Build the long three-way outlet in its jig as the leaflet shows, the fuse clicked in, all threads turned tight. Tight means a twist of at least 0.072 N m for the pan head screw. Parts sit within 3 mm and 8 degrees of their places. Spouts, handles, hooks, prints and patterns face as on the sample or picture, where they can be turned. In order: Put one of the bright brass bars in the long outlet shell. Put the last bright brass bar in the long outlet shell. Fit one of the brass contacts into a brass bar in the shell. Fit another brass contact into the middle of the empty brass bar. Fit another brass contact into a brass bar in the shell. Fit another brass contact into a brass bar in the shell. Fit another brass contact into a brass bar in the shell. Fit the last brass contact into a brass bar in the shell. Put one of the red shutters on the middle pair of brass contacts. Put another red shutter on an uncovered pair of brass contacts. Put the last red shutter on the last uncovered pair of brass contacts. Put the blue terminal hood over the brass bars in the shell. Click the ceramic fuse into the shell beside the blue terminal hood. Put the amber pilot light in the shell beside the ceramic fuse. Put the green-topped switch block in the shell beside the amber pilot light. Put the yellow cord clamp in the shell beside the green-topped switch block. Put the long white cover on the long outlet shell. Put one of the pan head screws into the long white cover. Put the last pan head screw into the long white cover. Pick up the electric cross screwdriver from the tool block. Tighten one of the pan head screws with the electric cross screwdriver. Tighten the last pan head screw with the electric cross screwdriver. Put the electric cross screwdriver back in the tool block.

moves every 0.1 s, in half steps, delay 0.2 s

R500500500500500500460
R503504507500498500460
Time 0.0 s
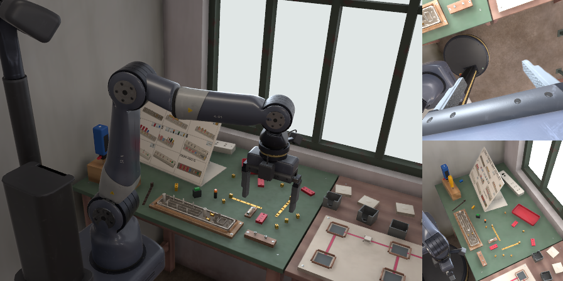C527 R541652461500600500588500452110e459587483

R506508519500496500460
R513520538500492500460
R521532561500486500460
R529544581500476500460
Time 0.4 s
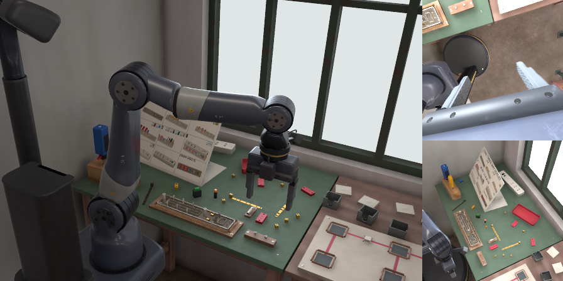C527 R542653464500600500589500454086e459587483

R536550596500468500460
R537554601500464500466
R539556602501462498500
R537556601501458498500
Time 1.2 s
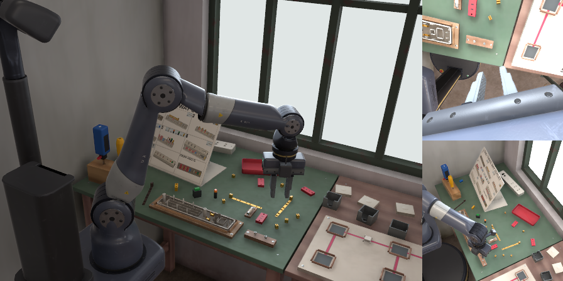C527 R556675504500600499600500504029e474591492

R538554599503450499500
R538554599501452498500
R539554602501452498500
R539554602501454498500
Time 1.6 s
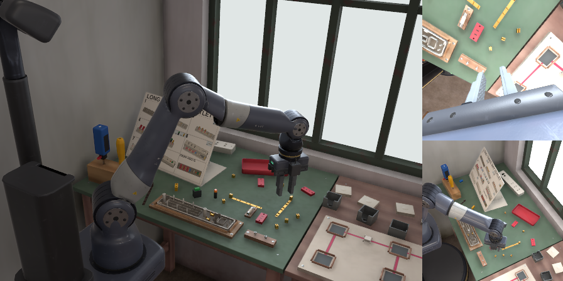C527 R565688527499600500591501540029e487599502

R539554602501458498500
R537554601500462500500
R536556598500464500500
R533558589503470499500
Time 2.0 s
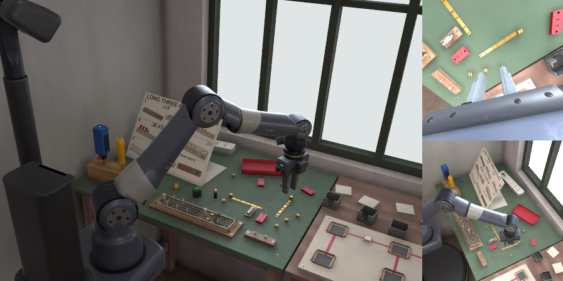C527 R573700549500600499573501568029e499611514

R528556573503476499500
R519542547501486498500
R508528523501492498500
R504510505
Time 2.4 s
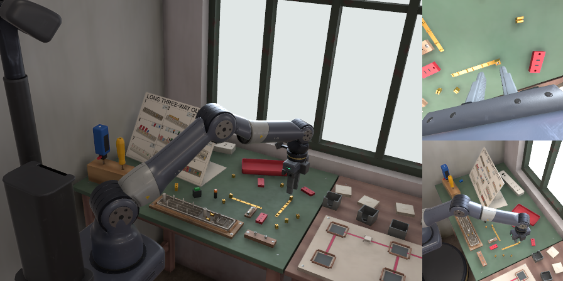C527 R579713568499600500557501582029e508629526

R501502498
hold
hold
hold
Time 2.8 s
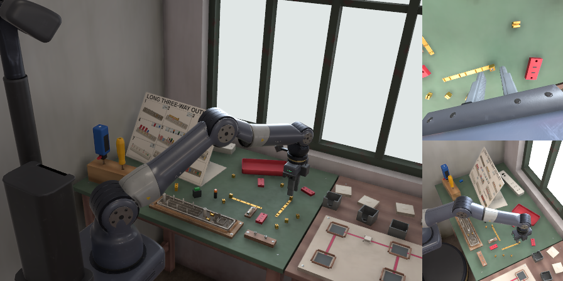C527 R580716569500600500555500583029e509633528

hold
hold
R497496498
hold
R497496498
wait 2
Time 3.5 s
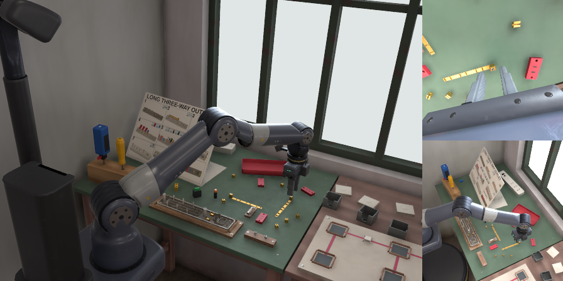C527 R580715569500600500556500583029e509632528

R498504499
R498510499500500500492
R498514499
R498514499
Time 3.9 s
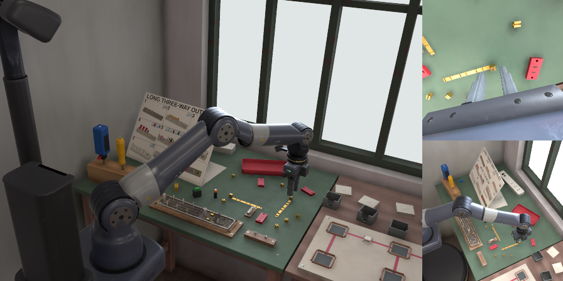C527 R580716569500600500556500583029e509632528

R498514499
R498512499
R498508499
hold
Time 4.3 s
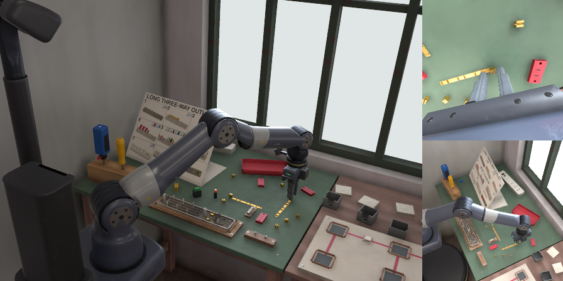C527 R580719569500600500556500583021e510634528

hold
R498498499500500500486
hold
hold
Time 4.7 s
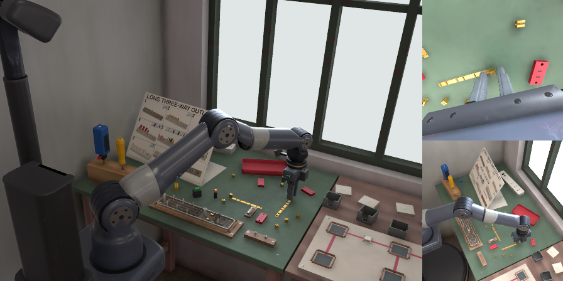C527 R580720569500600500556500583020e510634528

hold
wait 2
R498490499
R494480498500502500500
R482470495500508500500
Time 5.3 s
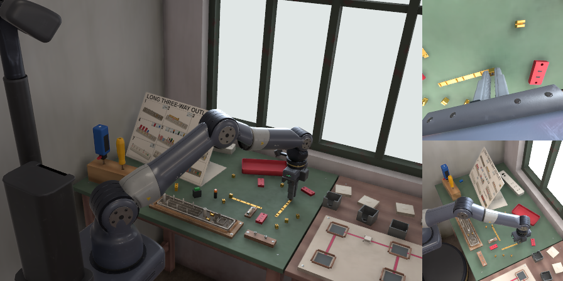C527 R580720569500600500556500583011e510634529

R465462488500516500500
R433460478500528500500
R404466467500542500500
R390476462500552500500
